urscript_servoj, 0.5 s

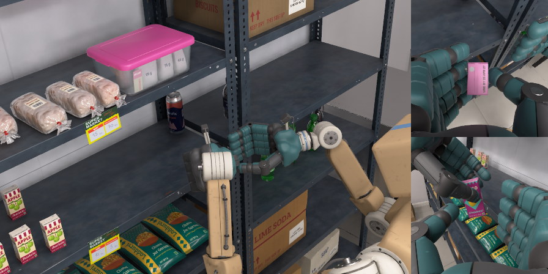R joints 35 13 116 58 -70 66, 602 -6 1373, 56 82 -13, 83 -55 12, 66, tips 0 -47 180, 43 44 184, 14 44 184, -14 44 184, -43 44 184. L joints 51 20 112 44 -100 101, 638 85 1368, 65 -51 -57, -55 -83 12, 26, tips 0 26 178, 43 -26 183, 14 -26 183, -14 -26 183, -43 -26 183. Torso joints 668. Camera -362 987 2299, 64 -57 -52, -69 -72 -6
servoj([0.6162, 0.2213, 2.0306, 1.0163, -1.2157, 1.1590]) # right
rq_move(148) # right
set_thumb([0.000, -0.047, 0.180]) # right
set_index([0.043, 0.044, 0.184]) # right
set_middle([0.014, 0.044, 0.184]) # right
set_ring([-0.014, 0.044, 0.184]) # right
set_little([-0.043, 0.044, 0.184]) # right
servoj([0.8925, 0.3469, 1.9539, 0.7722, -1.7390, 1.7704]) # left
rq_move(213) # left
set_thumb([0.000, 0.026, 0.178]) # left
set_index([0.043, -0.026, 0.183]) # left
set_middle([0.014, -0.026, 0.183]) # left
set_ring([-0.014, -0.026, 0.183]) # left
set_little([-0.043, -0.026, 0.183]) # left
set_torso([0.668])

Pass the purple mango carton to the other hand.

servoj([0.6179, 0.2221, 2.0326, 1.0175, -1.2159, 1.1603]) # right
rq_move(147) # right
set_thumb([0.000, -0.047, 0.181]) # right
set_index([0.043, 0.045, 0.184]) # right
set_middle([0.014, 0.045, 0.184]) # right
set_ring([-0.014, 0.045, 0.184]) # right
set_little([-0.043, 0.045, 0.184]) # right
servoj([0.8932, 0.3480, 1.9555, 0.7727, -1.7370, 1.7708]) # left
rq_move(238) # left
set_thumb([0.000, 0.004, 0.169]) # left
set_index([0.043, -0.016, 0.180]) # left
set_middle([0.014, -0.014, 0.179]) # left
set_ring([-0.014, -0.014, 0.179]) # left
set_little([-0.043, -0.016, 0.180]) # left
set_torso([0.617])
